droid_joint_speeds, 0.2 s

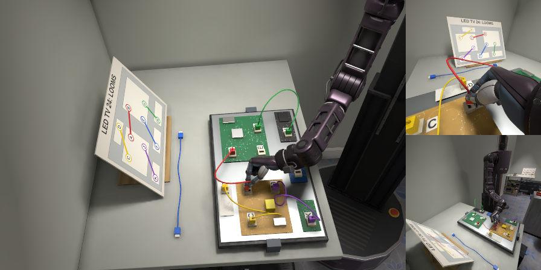R joints 8 3 1 76 130 62 -55, 503 -312 100, 61 -15 -78, -14 -99 9, 0, tips 13 33 105, 14 43 105, 6 38 53, -9 36 47, -19 35 43. Torso joints 883. Base. Camera 1019 -71 1040, -50 -38 -78, -55 83 -6

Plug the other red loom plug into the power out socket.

[0.00, 0.00, 0.00, 0.00, 0.00, 0.00, 0.00, 1.00, 0.000, 0.000, 0.000, 0.000, 0.000, 0.000, 0.000, 0.000, 0.000, 0.000, 0.000, 0.000, 0.000, 0.000, 0.000, 0.000, 0.000, 0.000, 0.00]
